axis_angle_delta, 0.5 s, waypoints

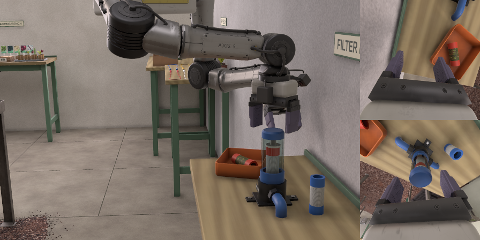R 559 -143 188, 0 0 -100, 100 -4 0, 85. L 433 133 113, 45 -39 -80, -65 -76 0, 70. Camera 1117 -1081 445, -66 72 -22, 74 67 -2

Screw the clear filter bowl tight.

right position: -3.8 0.9 4.8; rotation: 0.00 0.00 -1.00 2.0; gripper: 9.4
left position: 0.0 0.0 0.0
